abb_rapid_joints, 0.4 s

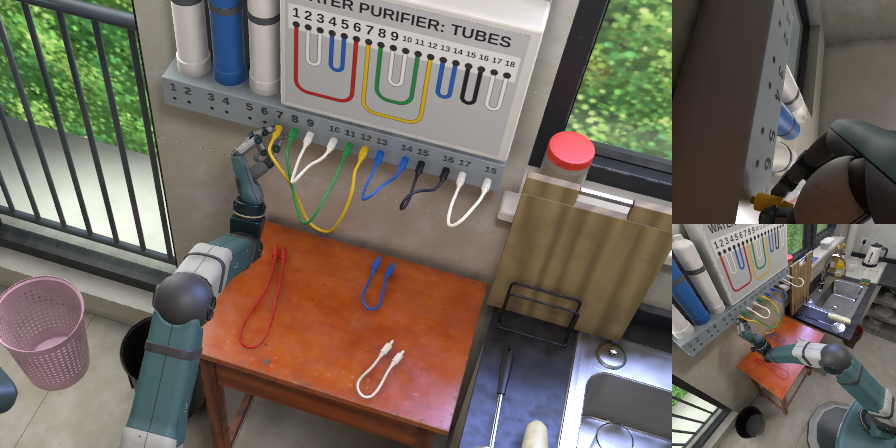R joints -10 43 90 -99 -60, 750 97 427, 76 -40 51, -12 68 72, 1, tips 15 35 124, 16 58 125, 7 45 63. Torso joints 513. Base. Camera -333 -455 1649, 59 22 -78, 40 -91 4
MoveAbsJ [-9.8,42.5,89.9,-99.2,-60.4], vmax, fine, tool0;
g_MoveTo 1.4;
Set_thumb [15.2,34.8,123.6];
Set_index [15.9,58.0,124.6];
Set_middle [6.6,44.5,63.1];
Set_torso [513.4];
Set_base [0.0,0.0,0.0];

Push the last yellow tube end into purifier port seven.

MoveAbsJ [-9.5,44.4,86.9,-97.5,-58.9], vmax, fine, tool0;
g_MoveTo 0.0;
Set_thumb [19.2,66.2,109.2];
Set_index [22.4,26.5,107.1];
Set_middle [6.6,44.6,63.2];
Set_base [-0.1,0.0,0.0];
